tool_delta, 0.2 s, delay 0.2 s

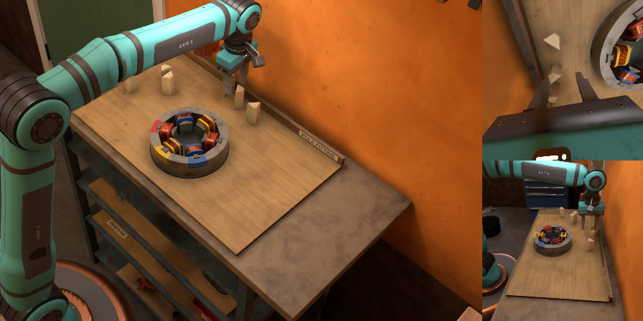R 36 1086 1202, 0 100 -1, -64 -1 -77, 50. Camera 1197, 4 76 65, 100 -5 0

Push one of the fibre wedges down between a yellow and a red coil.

R499485500501500498500
